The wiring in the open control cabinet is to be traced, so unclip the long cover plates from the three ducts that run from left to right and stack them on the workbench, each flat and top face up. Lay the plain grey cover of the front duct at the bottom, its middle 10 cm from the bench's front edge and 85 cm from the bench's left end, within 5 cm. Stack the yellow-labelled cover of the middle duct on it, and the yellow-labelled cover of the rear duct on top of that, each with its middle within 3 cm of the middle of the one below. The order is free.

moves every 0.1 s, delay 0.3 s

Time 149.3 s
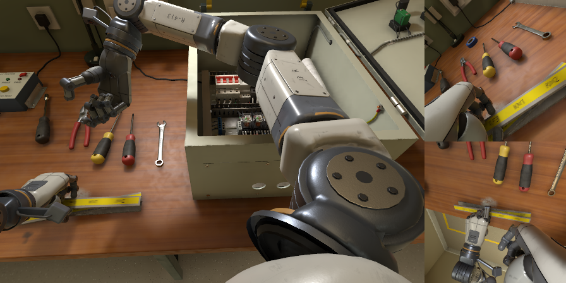C552 R436572323451500413500600500029t516517607i516577608m506544574r490540566l479539560e520553335 L416629303500600502504502400011t517472607i518436608m506455562r490458556l478458550e421597213

hold
hold
L499501500500500498500
L499503500500500497500
L499504500500500497500
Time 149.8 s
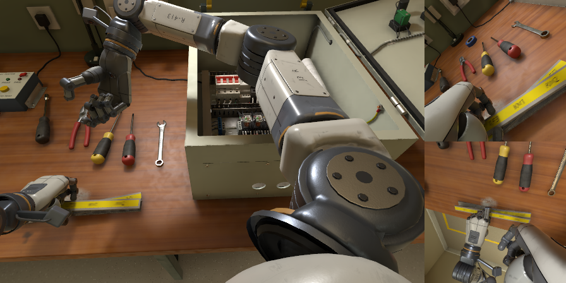C552 R436572323451500413500600500029t516517607i516577608m506544574r490540566l479539560e520553335 L416629302500600502504502400011t517472607i518436608m506455562r490458556l478458550e421597212

L500504500500500497500
L500503500
L500503500500500499500
L500503500
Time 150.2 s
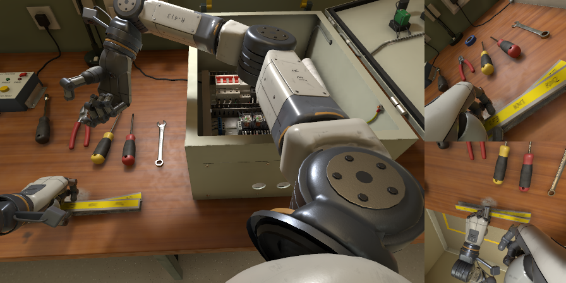C552 R436572323451500413500600500029t516517607i516577608m506544574r490540566l479539560e520553335 L416631302503600502504501400011t517472607i518436608m506455562r490458556l478458550e421597212

L500503500
L500503500
L501503500
hold
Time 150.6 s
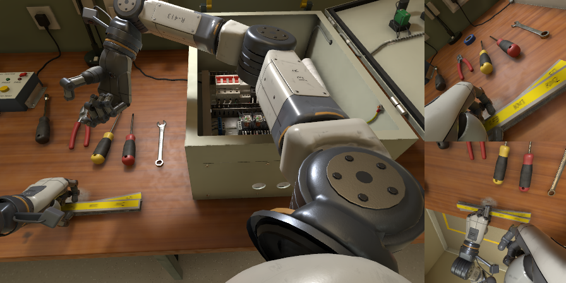C552 R436572323451500413500600500029t516517607i516577608m506544574r490540566l479539560e520553335 L416632302505600502504501400011t517472607i518436608m506455562r490458556l478458550e421597212

hold
hold
Lt500496498i501504498
Lt500500501i500501500
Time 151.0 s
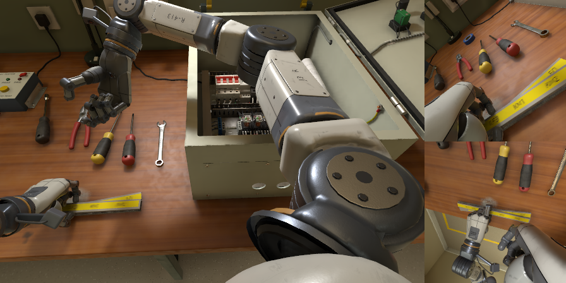C552 R436572323451500413500600500029t516517607i516577608m506544574r490540566l479539560e520553335 L416633302505600502504501400011t517472607i518436608m506455562r490458556l478458550e421598212

Lt500502500i500498500
Lt500503500
hold
Li500499500
Lt499505500i499493500m500501504r500501502l500501501
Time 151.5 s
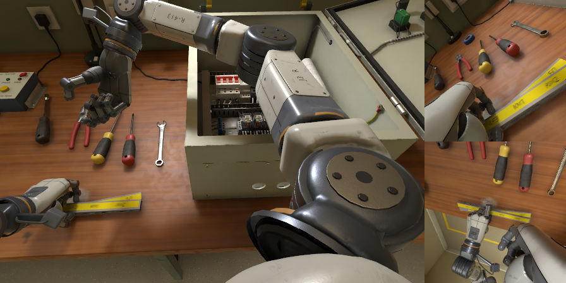C552 R436572323451500413500600500029t516517607i516577608m506544574r490540566l479539560e520553335 L416633302505600502504501400013t517473607i518435608m506455562r490458556l478458550e421598212

Lm500501506r500502506l501502505
Lm500500506r500501506l500502504
Lm500500506l500500504
L499499500m500501505r500500502l500501504
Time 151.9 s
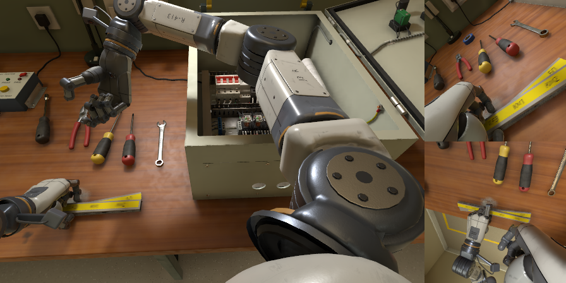C552 R436572323451500413500600500029t516517607i516577608m506544574r490540566l479539560e520553335 L416633302505600502504501400017t517476607i517432608m506455563r490458556l478458551e422598212

L499497500m500501504r500501503l501501504
L500494500r500500502
L500490500m500500501r500500502
L500486499501500500500t500501500i500499500m500500501l500500501
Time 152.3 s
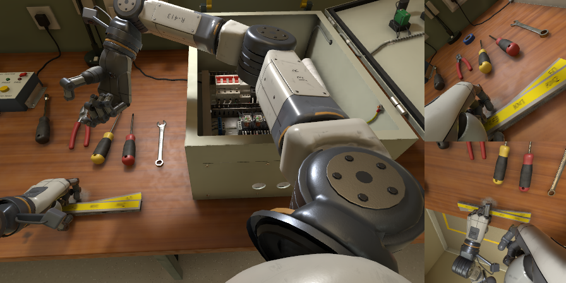C552 R436572323451500413500600500029t516517607i516577608m506544574r490540566l479539560e520553335 L416633302505600502504501400022t516479607i517427608m506456572r490460563l478461557e421598212

L499483498501500501500r500500501
L499480495503499502500t500503500i500497500
L499477492505499503500
L498477486507499503500t499506502i499495502
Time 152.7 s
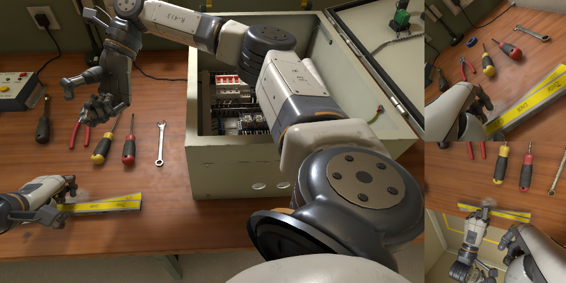C552 R436572323451500413500600500029t516517607i516577608m506544574r490540566l479539560e520553335 L416628302505600503504502400023t516480607i517427608m506456574r490460565l479461559e420597212

L496478481509499503500t499504502i499496502
L495480477511498502500t499506506i499493508
L495482475513498501500t499505507
L496485475512498501500t500505508i500495510
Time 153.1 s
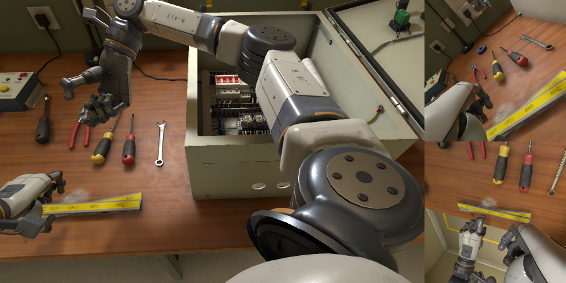C552 R436572323451500413500600500029t516517607i516577608m506544574r490540566l479539560e520553335 L415618297500599511505511401030t516484608i516422609m506456574r490460566l479461560e419596207

L495487476511497501500t500504508i500495507
L497490481509498500500t500505507i500496506
L498493487507499500500t500503505
L498496493
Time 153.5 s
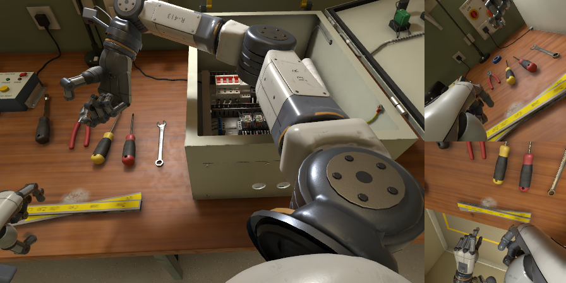C552 R436572323451500413500600500029t516517607i516577608m506544574r490540566l479539560e520553335 L413610287497596529508529405041t515491617i515414620m506456574r490460566l479461560e420597190

L499499497501500500500t500501501
hold
hold
hold
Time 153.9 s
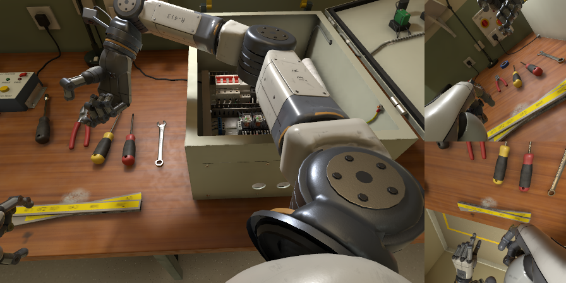C552 R436572323451500413500600500029t516517607i516577608m506544574r490540566l479539560e520553335 L412607283496593537510537408046t515495623i515411624m506456574r490460566l479461560e422596180

hold
hold
hold
hold
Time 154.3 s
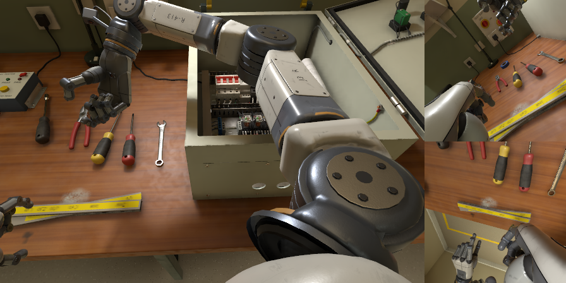C552 R436572323451500413500600500029t516517607i516577608m506544574r490540566l479539560e520553335 L412607283496593537509537408047t515496623i515411624m506456574r490460566l479461560e422596180

hold
hold
hold
hold
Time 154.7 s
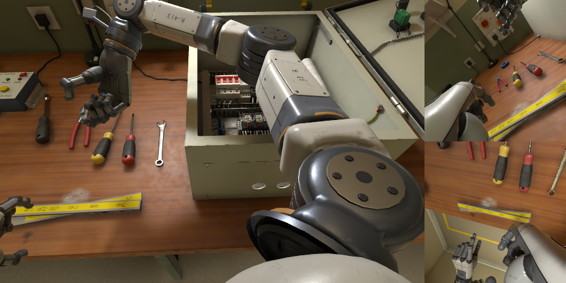C552 R436572323451500413500600500029t516517607i516577608m506544574r490540566l479539560e520553335 L412607283496593537509537408047t515496623i515411624m506456574r490460566l479461560e422596180

done
